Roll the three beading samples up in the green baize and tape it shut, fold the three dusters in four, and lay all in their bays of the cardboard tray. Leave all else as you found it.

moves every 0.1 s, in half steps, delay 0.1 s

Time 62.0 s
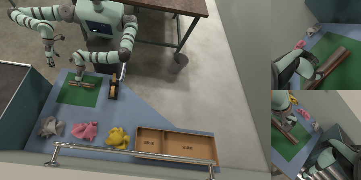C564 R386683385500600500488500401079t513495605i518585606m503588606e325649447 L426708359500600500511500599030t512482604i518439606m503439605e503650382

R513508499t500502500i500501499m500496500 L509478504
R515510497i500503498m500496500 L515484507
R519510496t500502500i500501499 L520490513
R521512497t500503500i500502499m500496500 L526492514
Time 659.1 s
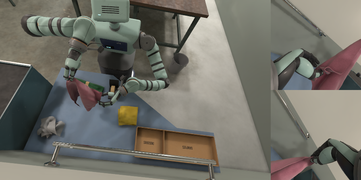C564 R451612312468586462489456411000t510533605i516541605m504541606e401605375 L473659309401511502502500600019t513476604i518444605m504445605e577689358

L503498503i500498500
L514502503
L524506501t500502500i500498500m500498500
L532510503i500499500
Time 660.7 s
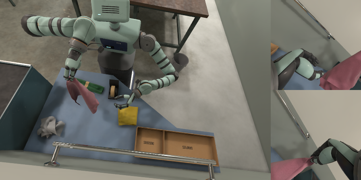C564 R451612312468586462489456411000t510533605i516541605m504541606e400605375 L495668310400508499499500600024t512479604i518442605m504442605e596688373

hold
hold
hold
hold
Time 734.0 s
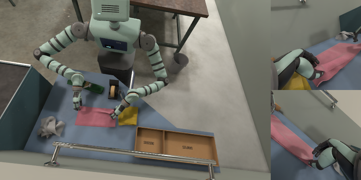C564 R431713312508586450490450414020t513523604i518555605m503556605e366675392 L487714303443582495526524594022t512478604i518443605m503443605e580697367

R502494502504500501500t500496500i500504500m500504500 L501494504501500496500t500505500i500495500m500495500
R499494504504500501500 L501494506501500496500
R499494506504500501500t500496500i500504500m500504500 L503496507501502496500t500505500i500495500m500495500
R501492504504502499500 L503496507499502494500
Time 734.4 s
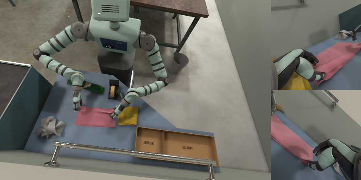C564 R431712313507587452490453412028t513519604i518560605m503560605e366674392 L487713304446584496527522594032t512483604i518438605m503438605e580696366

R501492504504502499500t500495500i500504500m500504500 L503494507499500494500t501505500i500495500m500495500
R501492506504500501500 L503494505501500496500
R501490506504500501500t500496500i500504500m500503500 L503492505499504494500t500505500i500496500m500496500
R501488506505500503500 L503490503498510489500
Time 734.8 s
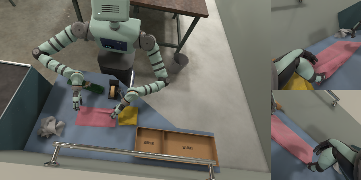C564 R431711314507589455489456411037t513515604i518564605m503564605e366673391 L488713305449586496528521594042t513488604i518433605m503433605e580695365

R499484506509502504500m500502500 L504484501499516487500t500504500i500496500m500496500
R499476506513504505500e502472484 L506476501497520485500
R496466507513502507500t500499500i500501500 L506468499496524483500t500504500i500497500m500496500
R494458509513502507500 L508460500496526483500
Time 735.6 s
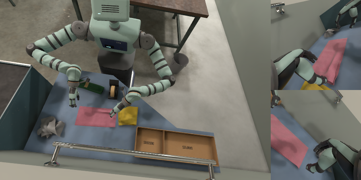C564 R429698317499596471489471405043t512511604i518567605m503567605e366661387 L491700305471596503561515578057t513496604i518426605m503426605e583677356

R497476505505500503500 L506478501499510494500
L503488503
hold
R502496502 L500496502
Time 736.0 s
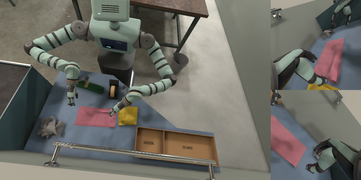C564 R428694318497597474489474404044t512511604i518568605m503567605e365657387 L492696305476597504566513574059t513496604i518424605m503425605e582672354

hold
hold
L500498502
hold
L500498500
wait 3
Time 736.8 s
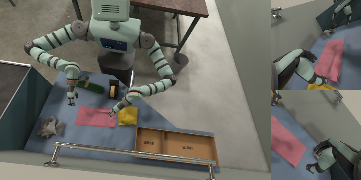C564 R428694318497597474489474404044t512511604i518568605m503567605e365657387 L492696304475597504566513574059t513496604i518424605m503425605e582672354

L498498502498508498500
L496498499497514497500
L495498497495520497500
L495500497493526494500
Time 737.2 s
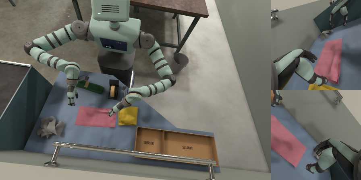C564 R428694318497597474489474404044t512511604i518568605m503567605e365657387 L491697304477597505572514568059t513496604i518424605m503425605e581672354

L495502497493530494500
L493502494495530497500
L493504492495528497500
L493506492495528495500
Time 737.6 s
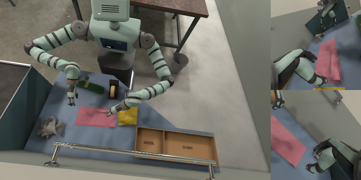C564 R428694318497597474489474404044t512511604i518568605m503567605e365657387 L490698302482598505586514550059t513496604i518424605m503425605e578673352

L495508493495528495500
L495510493493528494500i500501500
L496510491493528494500
L494512490495528497500
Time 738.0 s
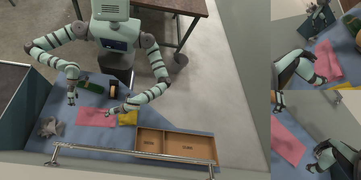C564 R428694318497597474489474404044t512511604i518568605m503567605e365657387 L489701300487599504595511529059t513496604i518425605m503425605e573674350

L494514490495528497500
L496516491493528494500
L498516491493528494500
L496518489495528495500
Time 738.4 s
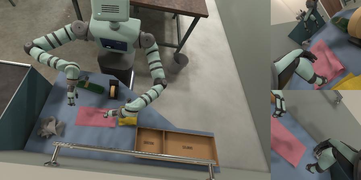C564 R428694318497597474489474404044t512511604i518568605m503567605e365657387 L488705297491600502599509506059t513496604i518425605m503425605e566675348

L496526489495520495500
L498534489497512497500
L500532490m500501500
L499526494
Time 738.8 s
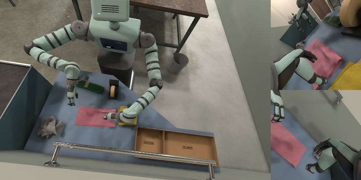C564 R428694318497597474489474404044t512511604i518568605m503567605e365657387 L487712294493600501599507492059t513496604i518425605m503425605e559676346

L500514498498500500500
hold
hold
hold
hold
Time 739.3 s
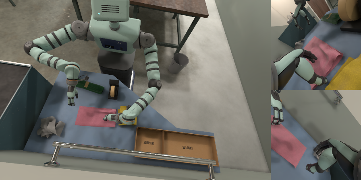C564 R428694318497597474489474404044t512511604i518568605m503567605e365657387 L487715294494600500599506492058t513496604i518425605m503426605e557678346

hold
L502500502500500498500
L502504502
L500504502
L500502502
L502502502
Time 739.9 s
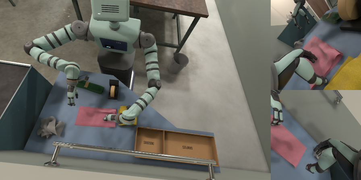C564 R428694318497597474489474404044t512511604i518568605m503567605e365657387 L487716294494600501600506492059t513497604i518425605m503426605e557678346

Lt500499500
L502502502t500498501
Lt500497500i500502500
L500502502t500493500i500504500m500502500
L497502503t501488500i500507500m500503500
Lt501483500i500509500m501505500
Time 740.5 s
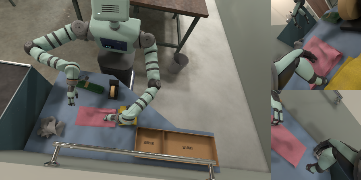C564 R428694318497597474489474404044t512511604i518568605m503567605e365657387 L487716294495600500600505492058t513497604i518427605m503426605e556678346

L495502503t501487500i500506500
L495502503t501486499i500507500m500505500
L495502503499500504500t499500500i500499500m500502500
L495500503t500502500m500502500
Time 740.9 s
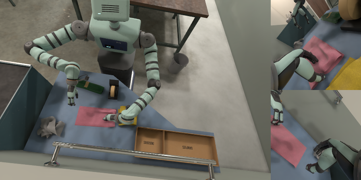C564 R428694318497597474489474404044t512511604i518568605m503567605e366657387 L486716294495600500600505492040t513486604i518436605m504431605e556678346

L495502503t500501500i500499500m500502500
Lt500498500i500503500m500501500
L498502502500500502500t500492500i500506500m500501500
L495502503t500488499i500507500m500502500
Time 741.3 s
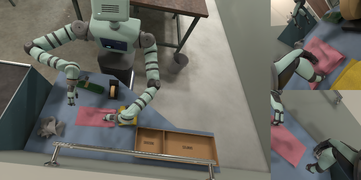C564 R428694318497597474489474404044t512511604i518568605m503567605e365657387 L485716294494600500600506492040t513488604i518436605m504433605e555678346

L495502503502500502500
L495502503t501487498i500506499m500504500
L495500503500500502500t501488497i500507498m500506499
Li500506498
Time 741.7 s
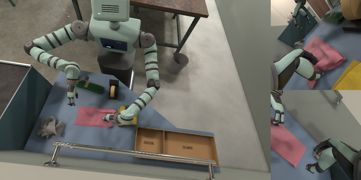C564 R428694318497597474489474404044t512511604i518568605m503567605e365657387 L484716294493600501599507492025t513477603i518443605m504436605e555678346

Lt500497500i500503500
Lt499502502i500500501
Lt499504502i500499501m500501501
L502498502
Lt500503501m500501501
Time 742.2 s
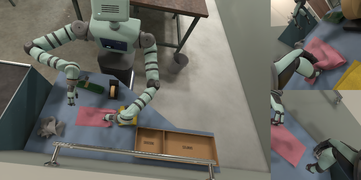C564 R428694318497597474489474404044t512511604i518568605m503567605e365657387 L483716294492600501599508492015t513471603i518447604m504441605e555679346

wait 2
L502500502500500502500t499504501i500499501
L502500502501500506500
L503500503500500508500
L502500502500500510500t500505501i500498500
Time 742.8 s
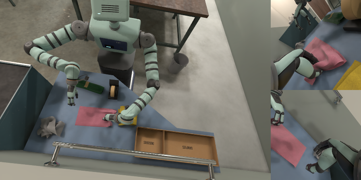C564 R428694318497597474489474404044t512511604i518568605m503567605e365657387 L483716294489599501599511492016t513472603i518446605m504442605e555679347

L500500502500500508500t500505501m500502500
L500502502501500506500
L500502502501500504500t499501501i500501500m500504500
L500500502t500497499i500504499m500501499
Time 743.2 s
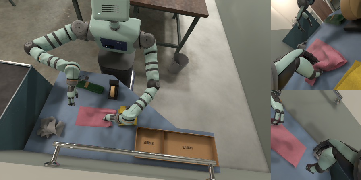C564 R428694318497597474489474404044t512511604i518568605m503567605e365657387 L483716294484599501598516492017t513474604i518444605m504443605e556681347

L498500502t500492498i499507498m500502499
Lt501486496i499510497m500503499
L497498503t501491497i500506498
Lt501492497i500505498m500503499
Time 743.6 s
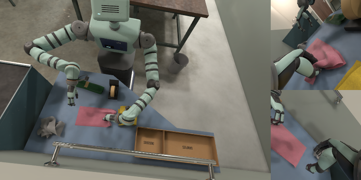C564 R428694317497597474489474404044t512511604i518568605m503567605e365657387 L482716294484599501598516492005t513466602i517452603m504447604e555681347

R502496502 L499498504t501493498i500505499
L497500503
Lt501493498i500506499m500502500
Li500507498m500503500
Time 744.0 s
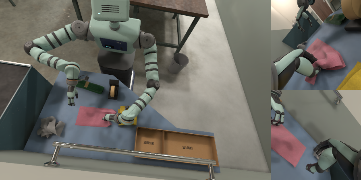C564 R428694318497597474489474404044t512511604i518568605m503567605e365657387 L482716294484599501598516492003t513465602i518451604m504448604e555681347

Lt501492497
Li499508497m500503499
Lt501491497
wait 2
L500494502m500503499
L500484502
L502474502i500509497
L502468502
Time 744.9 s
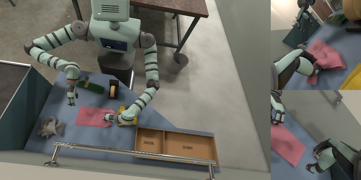C564 R428694317497597474489474404044t512511604i518568605m503567605e366657387 L482715294484599501598516492001t513465602i517451604m504450604e555681347

L500466502498500498500
L498466502499500494500t501490496
L497466503499500494500m500503499
L497466503499500496500
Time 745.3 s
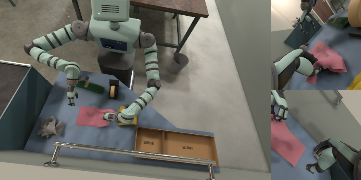C564 R428694318497597474489474404044t512511604i518568605m503567605e365657387 L481708294486599501599514492001t514465602i518452605m504450604e555677346

L497474503501500496500
L498480502i499509497
hold
hold
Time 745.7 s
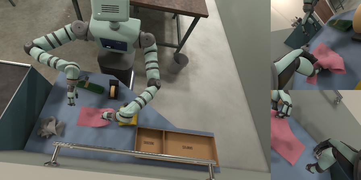C564 R428694318497597474489474404044t512511604i518568605m503567605e365657387 L481703294489599501599511493001t514465602i518452605m504451604e555673344

hold
Lt501489496
L501488504
L501474504498500498500
L502458502
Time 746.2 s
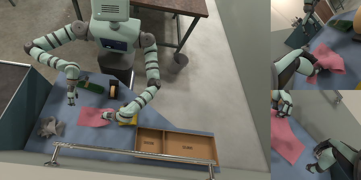C564 R428694318497597474489474404044t512511604i518568605m503567605e365657387 L481702294489599501599511492001t514465603i518452605m504451604e555673344

L503442503i499510496
L503436503m500503499
L503436503500500498500
L505434503
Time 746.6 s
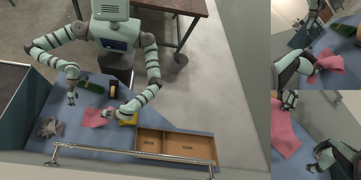C564 R428694318497597474489474404044t512511604i518568605m503567605e365657387 L481691294490600500599510492001t514465603i518452605m504451604e555666343

L508434502501502496500
L512436501499502496500
L514438501499502496500
L518438500501502496500
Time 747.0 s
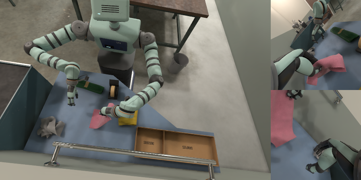C564 R428694318497597474489474404044t512511604i518568605m503567605e365657387 L483677294493600500599507492001t514465603i518452605m503451604e554657341

L522438501501502496500
L522446501499502496500
L518460500
L512474503
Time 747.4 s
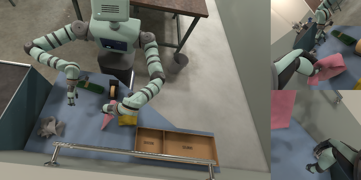C564 R428694318497597474489474404044t512511604i518568605m503567605e365657387 L487664293496600500599504490001t514465603i518452605m503451604e554649341

L505488503
hold
hold
hold
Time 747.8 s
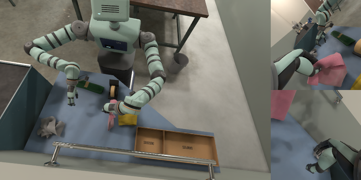C564 R428694318497597474489474404044t512511604i518568605m503567605e365657387 L488661293496600500599504490001t514465603i518452605m503451604e554647341

hold
hold
L502496502
hold
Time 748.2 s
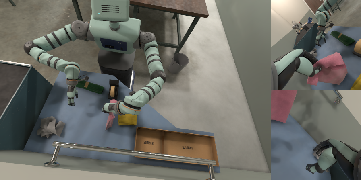C564 R428694318497597474489474404044t512511604i518568605m503567605e365657387 L488661293496600500599504490001t514465603i518452605m503451604e554647341

hold
hold
hold
hold
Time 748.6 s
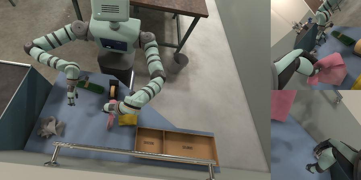C564 R428694318497597474489474404044t512511604i518568605m503567605e365657387 L488661293496600500599504490001t514465603i518452605m503451604e554647341

hold
hold
hold
hold
